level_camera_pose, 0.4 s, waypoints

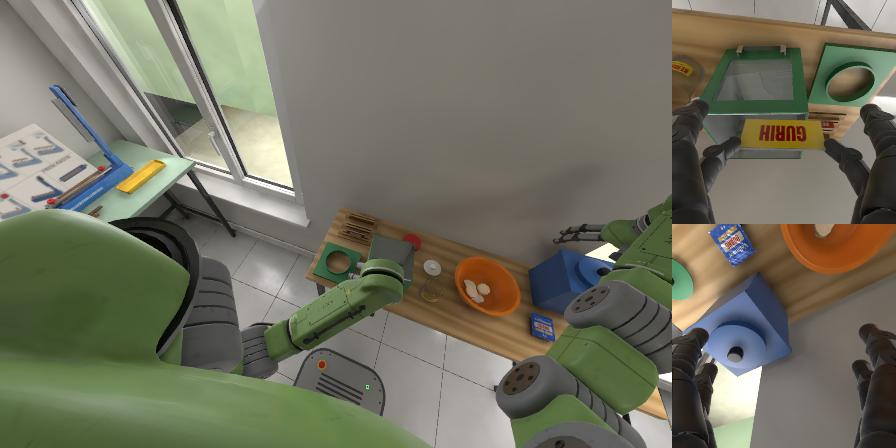R 701 550 290, 16 98 13, -64 0 77, 126, tips 18 -74 147, 18 74 147, -18 74 147, -18 -74 147. L 120 645 263, 13 90 41, -95 0 30, 126, tips 18 74 146, 18 -74 147, -18 -48 147, -18 46 146. Base. Head 22 55. Camera 863, 0 82 58, 100 0 0
R675638322516598513436500577126t500500500i500500500m500500500r500500500 L530661316513590541405500530126t500500500i500500500m500500500r500500500 B500500500 E500500

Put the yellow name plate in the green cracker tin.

R675638323516598513436500577126 L538684311513588545404500527126t500501500m500520499r500480498
